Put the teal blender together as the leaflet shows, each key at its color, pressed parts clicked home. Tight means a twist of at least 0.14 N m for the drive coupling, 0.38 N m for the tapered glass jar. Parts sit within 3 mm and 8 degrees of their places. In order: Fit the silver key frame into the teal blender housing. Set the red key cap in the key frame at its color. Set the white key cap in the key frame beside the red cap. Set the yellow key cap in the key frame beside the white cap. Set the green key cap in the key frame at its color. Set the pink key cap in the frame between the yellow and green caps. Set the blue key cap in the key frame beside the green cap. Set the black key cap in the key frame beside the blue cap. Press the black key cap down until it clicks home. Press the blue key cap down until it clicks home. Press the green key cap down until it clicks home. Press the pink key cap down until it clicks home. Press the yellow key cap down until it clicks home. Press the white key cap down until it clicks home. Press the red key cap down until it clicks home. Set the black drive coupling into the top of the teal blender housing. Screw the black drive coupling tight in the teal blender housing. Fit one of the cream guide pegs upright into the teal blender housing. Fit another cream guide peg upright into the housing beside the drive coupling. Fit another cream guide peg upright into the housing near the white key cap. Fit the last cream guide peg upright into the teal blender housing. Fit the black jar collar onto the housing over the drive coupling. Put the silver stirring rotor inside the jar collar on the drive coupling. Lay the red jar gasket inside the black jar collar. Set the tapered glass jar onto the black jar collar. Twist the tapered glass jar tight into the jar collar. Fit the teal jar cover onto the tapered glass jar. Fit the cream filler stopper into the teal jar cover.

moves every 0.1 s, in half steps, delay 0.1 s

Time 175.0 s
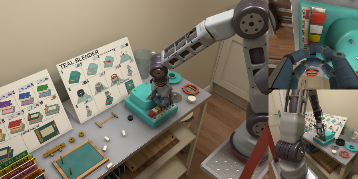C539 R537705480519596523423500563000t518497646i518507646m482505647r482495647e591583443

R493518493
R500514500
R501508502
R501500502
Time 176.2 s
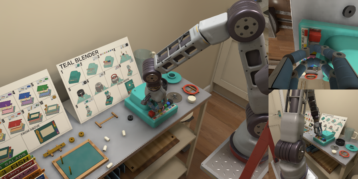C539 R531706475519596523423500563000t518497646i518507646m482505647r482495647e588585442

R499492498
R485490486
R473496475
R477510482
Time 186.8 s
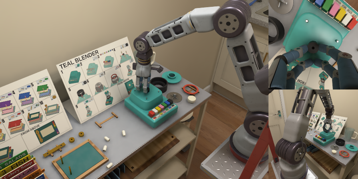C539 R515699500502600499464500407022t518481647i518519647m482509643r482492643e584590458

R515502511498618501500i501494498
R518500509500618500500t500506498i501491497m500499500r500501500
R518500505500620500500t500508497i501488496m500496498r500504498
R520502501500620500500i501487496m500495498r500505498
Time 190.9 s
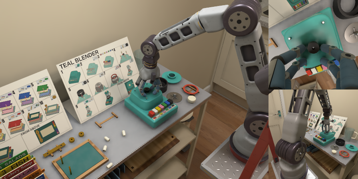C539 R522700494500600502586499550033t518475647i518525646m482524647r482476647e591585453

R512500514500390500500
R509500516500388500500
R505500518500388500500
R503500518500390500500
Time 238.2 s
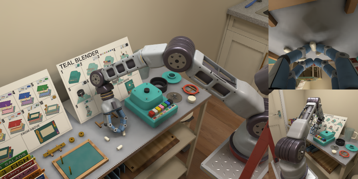C539 R486723452532580449584501554009t519488646i518514646m482508645r482492644e544626458

hold
Rt500502499i500497499
Rt500501500i500500501
Rt500499500i500501500m500501500r500499500
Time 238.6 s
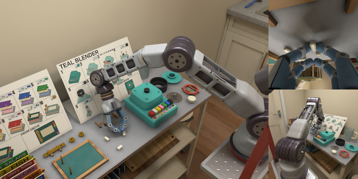C539 R486723452532580449584501554010t519488646i518514647m482508645r482492644e544626458

hold
Rt500498500i500501499m500502500r500498500
Ri500501500m500502500r500498500
Rt500495500i500505500m500506500r500494500
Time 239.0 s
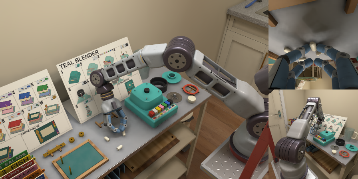C539 R486723452532580449584501554013t519486647i518515646m482509645r482491644e544626458

Rt500494500i500505500m500508501r500492501
Ri500503500m500508502r500492502
Rr500494502
R500492500m500503501
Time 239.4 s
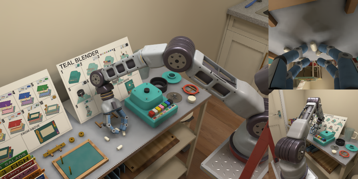C539 R486723452532580449584501554023t519480647i518520647m482517646r482483646e544626458

R500478500
R500462500
R500450500
R500450500
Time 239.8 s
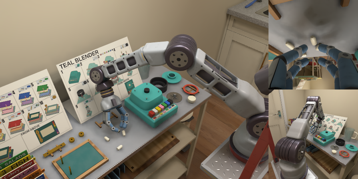C539 R486717452532580449584501554023t519480647i518520647m482519647r482481647e545624458

R500464500
R500480500
hold
hold
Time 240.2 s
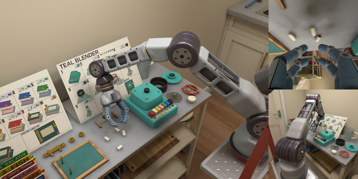C539 R486710452532580449584501554023t519480647i518520647m482519647r482481647e547621457

R500500500
hold
Rt500497501i500503501m500503501r500497501
Rt500484504i500516504m500516504r500484504
Rt500469504i500535504m500535504r500465504
Rt500455500i500545500m500546500r500454500
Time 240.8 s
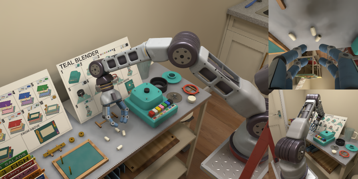C539 R486710452532580449584501554044t519470650i518529650m482529650r482471650e547621457

Rt500466497i500538496m500538496r500462496
Rt500478495m500522495r500478495
hold
hold
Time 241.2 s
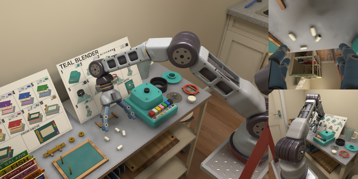C539 R486710452532580449584501554125t519430648i518571648m482571648r482429648e547621457

hold
R500496500t500508501i500498500m500498500r500502500
R500494500t500514501i500494500m500494500r500506500
R500488500t500512500i500492500m500492500r500509500
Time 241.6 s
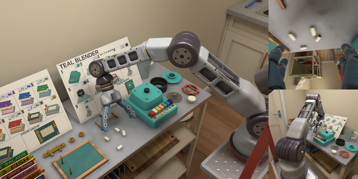C539 R486710452532580449584501554126t519428647i518573647m482573647r482427647e547620457

R498484501t500508499i500491499m500491499r500510499
R498480501503498501500t500505499i500490499m500490499r500510499
R498480501505498504500t500504500i500490500m500490500r500510500
R498484501506498505500t500504500i500490500m500490500r500510500
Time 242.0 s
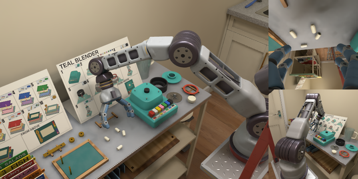C539 R486706452532581450584500554100t519443647i518559647m482559646r482441646e549618456

R496492505507498507500t500505500i500489500m500489500r500510500
R493502507508496509500t500506500i500489499m500489499r500511499
R493506507511496509500t500507500i500489495m500489495r500511495
R495512506511496509500t500507500i500489490m500489490r500511490
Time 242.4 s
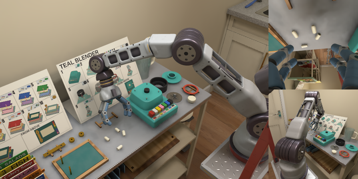C539 R485705454528585456583502556080t519449647i518546646m482546646r482454646e550616455

R495512506511496509500t500508497i500489487m500489487r500511487
R495514506512496511500t500508493i500490489m500490489r500510489
R495514503512496511500t500508491i500490494m500490494r500510494
R498514504512494511500t500509489i500490498m500490498r500510498
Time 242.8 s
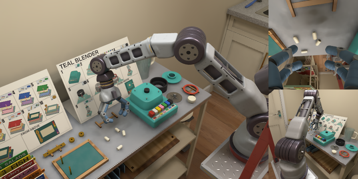C539 R484708455523590464581503559055t519460642i518531632m482531632r482469632e552613453

R498514504512494511500t500509490i500494499m500494499r500506499
R497514502512496511500t500509494i500494500m500495500r500505500
R497514502514496510500t500507498i500495500m500495500r500504500
R495514503514496510500t500506500i500496500
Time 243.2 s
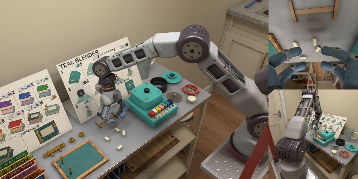C539 R483712456517595473579504562034t519472631i518522631m482523631r482477631e554610450

R495514503512496511500t500505500
R498516504512494511500
R498514504514494510500t500502498i500496498m500497498r500504498
R497516502513496508500t500501500i500500499m500500499r500501500
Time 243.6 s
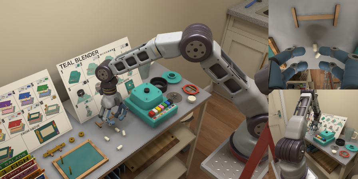C539 R482714457511598482576504565026t519477631i518520631m482520631r482480631e555608449

R497516502513496508500i500500499m500499500
R499516503513496508500t500502499i500497499m500497499r500503499
R498516501510496508500t500502500i500501501m500501501r500499500
R497516502510496508500
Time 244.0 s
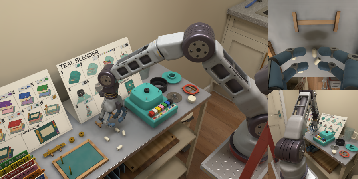C539 R481718458505600492574502568022t519479630i518517629m482517630r482483630e556607446

R497516502509496506500
R498514501508496504500
R500512500505498504500
R500508500504498502500
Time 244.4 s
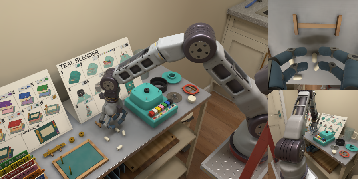C539 R480721459501600498572500570023t519480630i518519631m482519631r482481630e556606445

R499504503504500502500
R498502501501500502500
hold
hold
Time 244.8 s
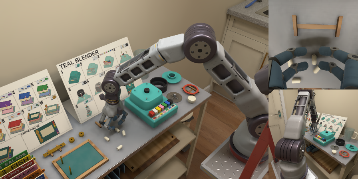C539 R480723459500600500571500570023t519480630i518519631m482519631r482481630e556606444

hold
R501510502500502500500
R504520502
R504528502500502500500
R501530502500502500500
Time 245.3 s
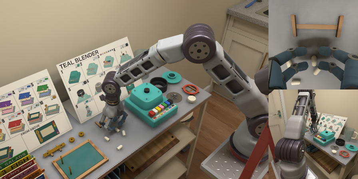C539 R480725459500600500572500569023t519480630i518519631m482519631r482481630e556607445

R500526500
R500516500
hold
R500504500
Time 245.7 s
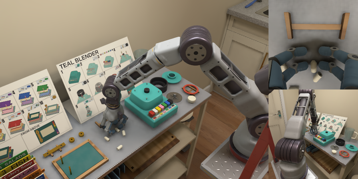C539 R481730459500600500573500569023t519480630i518519631m482519631r482481630e553609445

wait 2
Rt500502500i500498500m500498500r500501500
Rt500505500i500495500m500495500r500504500
hold
R500500500t500504500i500495500m500495500r500504500
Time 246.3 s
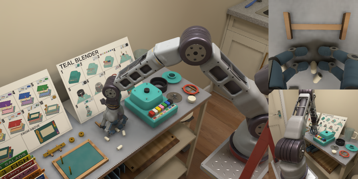C539 R481730459500600500573500569017t519484630i518516630m482516630r482483630e553609445

Rt500503500i500495500m500495500r500504500
Rt500503500r500504500
Rt500501500i500499500m500499500r500500501
Rt500505496i500490494m500489494r500511494
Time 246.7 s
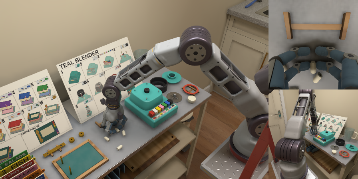C539 R481730459500600500573500569008t519487630i518512630m482513631r482486631e553609445

Rt500511492i500482487m500480487r500520487
Rt500511492i500481487m500479485r500522485
Rt500505497i500490494m500482489r500518489
Rt500503499i500493496m500486491r500514491
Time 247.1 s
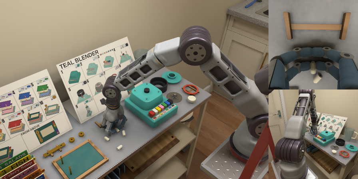C539 R481730459500600500573500569000t519492626i518504626m482511629r482487629e553609445

Rt500497504i500507504m500500501r500502501
Ri500507504
Rm500499501r500503501
Ri500503502
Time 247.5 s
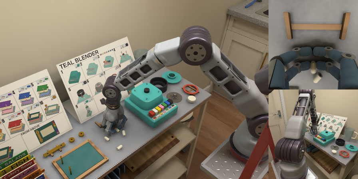C539 R481730459500600500573500569003t519490630i518509629m482513631r482487631e553609445

Rr500504500
R501492502m500497500
R501476502m500496499r500504499
R505450507497492509500r500505498
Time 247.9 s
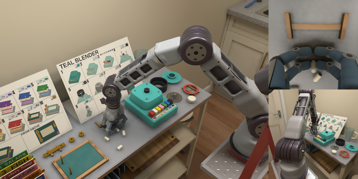C539 R481728460500600500573500569005t519489630i518511631m482513632r482487632e555608445

R512420514489478522500m500495498
R521406527484468533500r500505497
R528414537483464539500m500494497r500505497
R532428543484462540500r500506497
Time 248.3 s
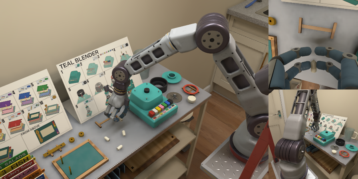C539 R484710464479597488555522581005t519489630i518511631m482513632r482488632e571595449

R534440545488464542500r500506497
R536450545489466544500m500493496r500506496
R536456545492466545500
R536460548494466548500
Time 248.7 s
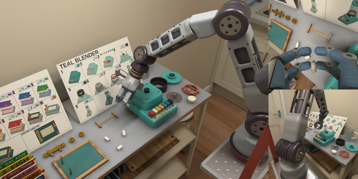C539 R491698473455585472522541588005t519489630i518511631m482513631r482488631e585588455

R537464550497468551500m500492496
R539466553499468554500r500507496
R543468558501470560500
R548470566504472565500m500492496
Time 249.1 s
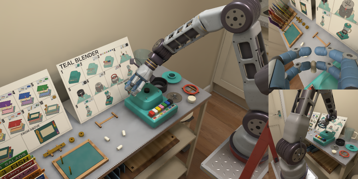C539 R498690483436565459489544589005t519489630i518511631m482513631r482488631e591587461

R556474573507474573500r500508496
R558480579508476575500m500491496
R560492583509482572500
R558506579508488565500m500491495
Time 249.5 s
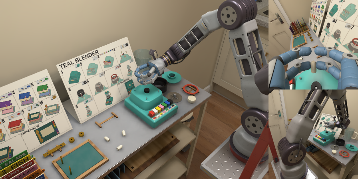C539 R509684499419528449455524586005t519489630i518511631m482512631r482488631e595593478

R546524563507494551500r500509495
R531538542505496535500m500491495
R516536520503498522500m500490495
R506526508501498512500
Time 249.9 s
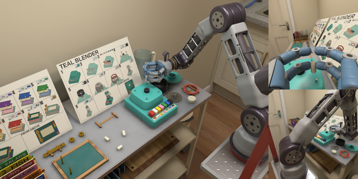C539 R518689511415502447447501585005t519489630i518511631m482512631r482488631e594609499

R501514502501498504500
Rr500510495
Rm500490494
R499500498500500500500
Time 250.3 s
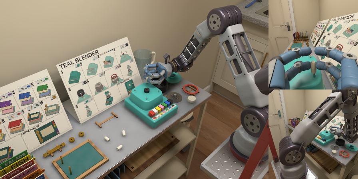C539 R518691512416500446446500584005t519489630i518511631m482512631r482488631e594611501

Rm500489494
R501504502
R499506503502500499500r500511494
R499506503
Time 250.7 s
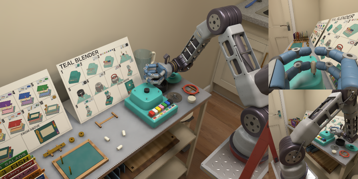C539 R518691512416500446446500584005t519489630i518511631m482512631r482488631e593611501

R500506500m500489494
R500506500
R500506500r500512494
R500506500m500488494
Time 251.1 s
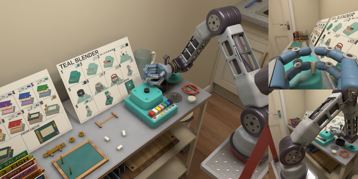C539 R518693512416501446446500584005t519489630i518511631m482512631r482488631e593612502

R500506500
R500504500
R500504500
R500504500
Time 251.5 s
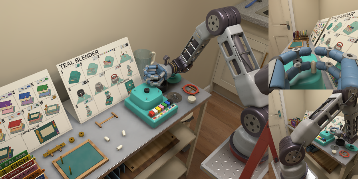C539 R518693512416501446446499584005t519489630i518511631m482512631r482488631e593612502

Rr500513493
Rm500487493
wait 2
R500504500
hold
R500508500
R500510500m500486493
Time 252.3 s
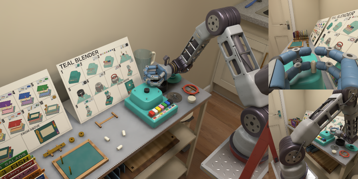C539 R518694512416501446446499584005t519489630i518511631m482512631r482488631e593613503

R500510500r500514493
R500510500
R500512500
R500512500
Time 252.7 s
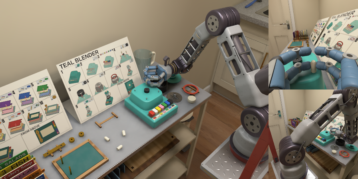C539 R518695512416501446446499584005t519489630i518511631m482512631r482488631e593613503

R500512500r500514492
Rm500486492
hold
Rm500485492
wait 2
R499506498t500498500i500502500m500487492r500512492
R499502498t500494500i500506500m500491493r500508493
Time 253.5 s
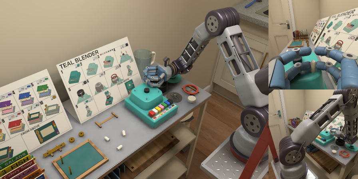C539 R518695512416501446446499584006t519489630i518511631m482512631r482488631e593614503

R498502497t500492500i500508500m500495493r500504493
R498500497i500507500m500497494r500503494
R499500498m500498495r500502495
R500500500m500498497r500501497
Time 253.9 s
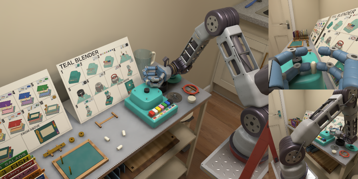C539 R518695512416501446446500584022t519481630i518519631m482514627r482487626e592613503

R500500500m500499498r500499499
R500496500m500500499r500498501
R500482500m500501501r500498502
R499464496503500498500m500502502r500497503
R489446474517500493500m500503502r500496503
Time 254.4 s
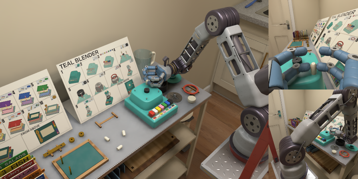C539 R518693512416501446446499584023t519481630i518520631m482514627r482485627e593611501

R481440448532498487500m500504503r500496503
R470462421548494481500
R464494406558490479500m500503502
R463514401565486474500
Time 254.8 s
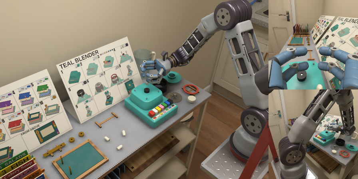C539 R514684501417520447444486582023t519481630i518520631m482518630r482481630e596597486

R464522406567480470500
R463530409568474468500
R464536410568470468500
R466540412564466466500
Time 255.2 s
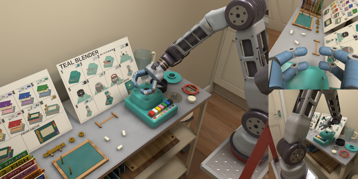C539 R506690481433559456429463560023t519481630i518520631m482519631r482481631e596586463

R463542416560462463500
R464546420554460462500
R464552420549460461500
R466562424543462463500
